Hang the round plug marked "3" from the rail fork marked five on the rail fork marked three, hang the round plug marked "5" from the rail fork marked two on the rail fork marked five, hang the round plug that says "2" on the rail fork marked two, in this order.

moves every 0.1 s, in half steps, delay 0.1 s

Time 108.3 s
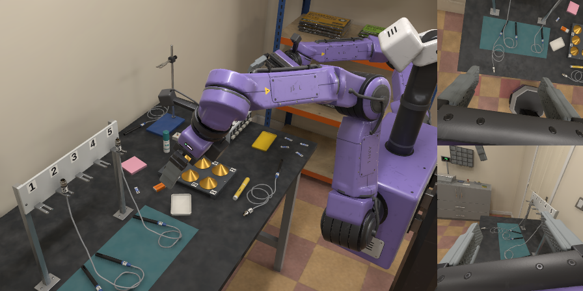C537 R540653537436507424427464558094e659649584 L489639413464590525553497585094e578610441

hold
L499500501
L490504507501502501500
L474512519504504504500
L455522533507508507500e483498491
L434532549511512509500e477496486
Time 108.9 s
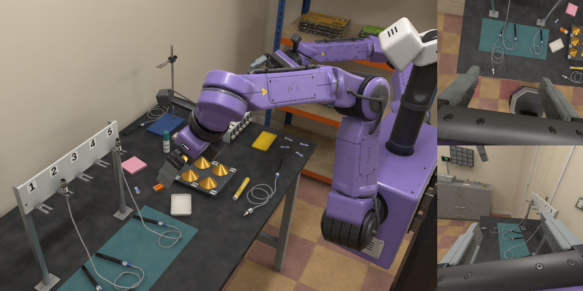C537 R540653537436507424427464558094e659649584 L486640415463589527554497584094e577610440

L416542566514514512500e470496479
L403550583518516516500e463496477
L394558603520516519500e457498474
L388562621526516522500e450500472
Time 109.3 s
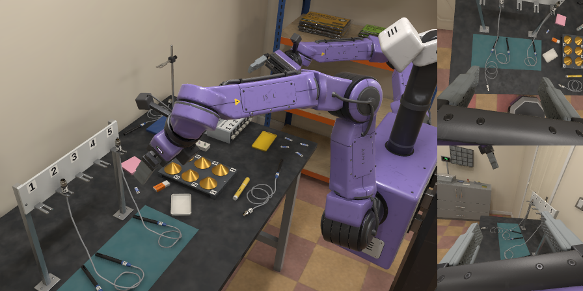C537 R540653537436507424427464558094e659649584 L471648428460583538562494578094e571610437

L388566638530514524500e445502469
L393568652531512525500e442504466
L401566661534508526500e441508462
L413560666537502526500e440510458
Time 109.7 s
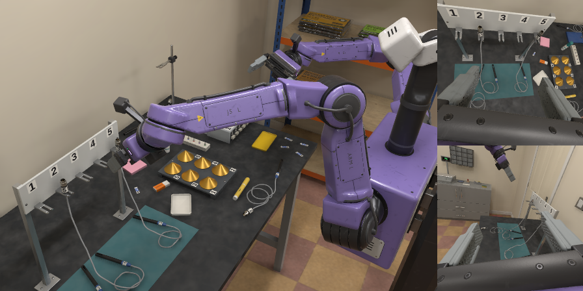C537 R540653537436507424427464558094e659649584 L453660451454570554569490572094e561610432

L428550667539496524500e440514455
L443540663539490522500e438516453
L459528654537484517500e440520452
L474516640535478511500e441522448
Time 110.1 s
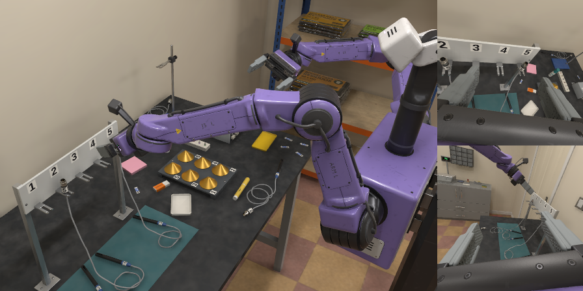C537 R540653537436507424427464558094e659649584 L442667479444551565568483572094e551613425

L486506624531474507500e443526447
L496498599522470504500e446528447
L500498568510470502500e450528451
L503506536494470500500e455528454
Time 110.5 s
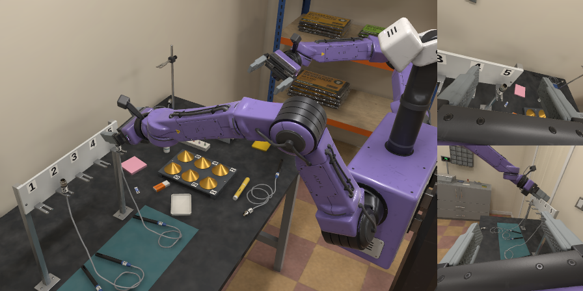C537 R540653537436507424427464558094e659649584 L440668496433541562556474578094e542617417

L504516510480476496500e461528463
L510528493471480492500e466526469
L519538485462488486500e473524476
L530542483461494481500e475522479
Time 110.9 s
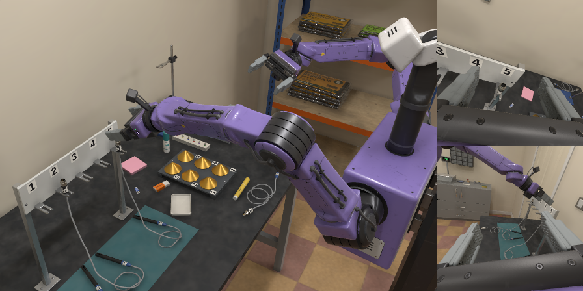C537 R540653537436507424427464558094e659649584 L441672497427550547545484588094e536621412

L537540485464500479500e480520481
L543536485468506477500e481518482
L543532488471508477500e484516485
L540526490475510479500e486512488
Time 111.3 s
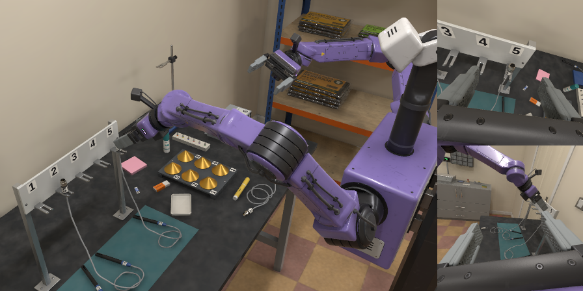C537 R540653537436507424427464558094e659649584 L448678495435567536545496589094e533624409

L536520494481510482500e489510491
L529514496486508485500e492508494
L520508498
L509504498496502496500
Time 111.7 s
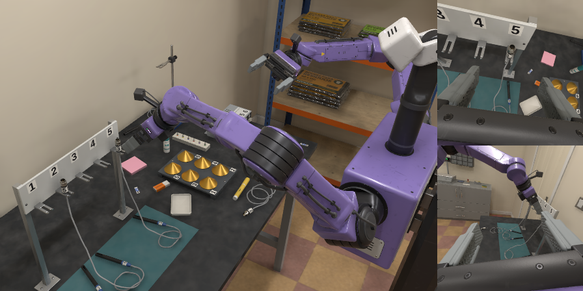C537 R540653537436507424427464558094e659649584 L453681494443575533549500587094e532626408

hold
hold
hold
L496504504500500500495
L487510507500500500482
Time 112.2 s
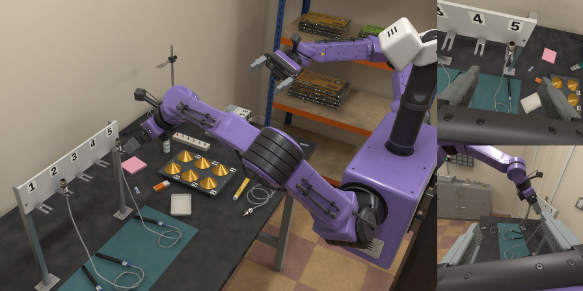C537 R540653537436507424427464558094e659649584 L453681494443576532550500587092e531626408

L475518514
L462524518500500500488
L456530524
L454530523500500500487
